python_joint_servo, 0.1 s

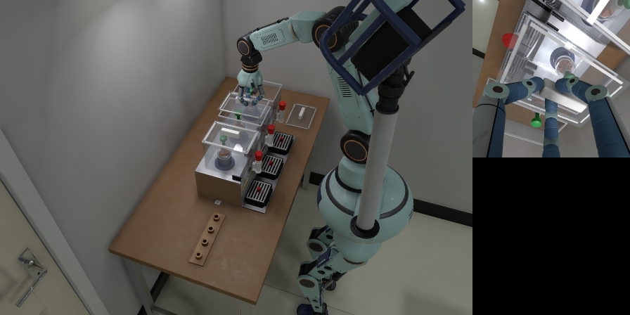R joints 20 15 104 3 55 -22, 437 -155 1084, 2 0 -100, 100 1 2, 18, tips 0 -20 145, 12 8 146, -14 8 145. Torso joints 308. Base. Camera 21 1034 2078, 26 -64 -72, -94 -35 -2
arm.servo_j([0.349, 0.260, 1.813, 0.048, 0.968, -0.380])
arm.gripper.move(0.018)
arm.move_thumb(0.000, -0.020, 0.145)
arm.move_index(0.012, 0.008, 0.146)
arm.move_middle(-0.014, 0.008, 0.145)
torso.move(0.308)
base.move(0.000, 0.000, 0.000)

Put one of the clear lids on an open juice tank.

arm.servo_j([0.350, 0.253, 1.841, 0.058, 0.931, -0.388])
arm.gripper.move(0.003)
arm.move_thumb(0.000, -0.012, 0.142)
arm.move_index(-0.005, 0.000, 0.136)
arm.move_middle(0.003, 0.002, 0.136)
